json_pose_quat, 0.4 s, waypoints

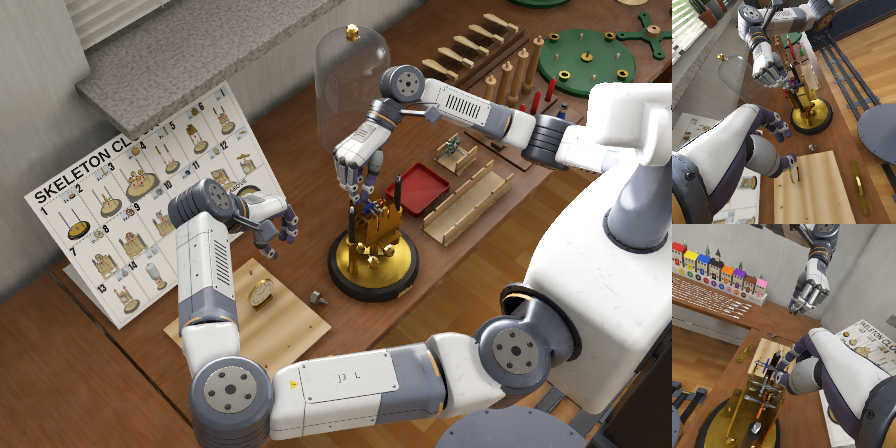R 503 39 237, -28 36 -89, 12 93 33, 0, tips 15 37 124, 16 54 125, 7 45 65, -10 42 57, -21 41 53. L 504 233 285, -17 -5 -98, -26 96 0, 25, tips 15 -27 124, 24 -67 125, 7 -67 125, -10 -41 66, -22 -39 59. Base. Camera -87 645 1322, 43 -40 -81, -70 -71 -2
{"right": {"position": [0.503, 0.039, 0.237], "rotation": [0.153, -0.036, -0.971, -0.178], "gripper": 0.000, "thumb": [0.015, 0.037, 0.124], "index": [0.016, 0.054, 0.125], "middle": [0.007, 0.045, 0.065], "ring": [-0.010, 0.042, 0.057], "little": [-0.021, 0.041, 0.053]}, "left": {"position": [0.504, 0.233, 0.285], "rotation": [0.089, 0.133, -0.987, 0.012], "gripper": 0.025, "thumb": [0.015, -0.027, 0.124], "index": [0.024, -0.067, 0.125], "middle": [0.007, -0.067, 0.125], "ring": [-0.010, -0.041, 0.066], "little": [-0.022, -0.039, 0.059]}, "base": [0.000, 0.000, 0.000]}

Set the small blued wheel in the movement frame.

{"right": {"position": [0.504, 0.039, 0.236], "rotation": [0.147, -0.033, -0.973, -0.178], "thumb": [0.017, 0.043, 0.123], "index": [0.017, 0.049, 0.123], "ring": [-0.011, 0.043, 0.057], "little": [-0.021, 0.040, 0.053]}, "left": {"middle": [0.007, -0.068, 0.125], "little": [-0.021, -0.039, 0.060]}}
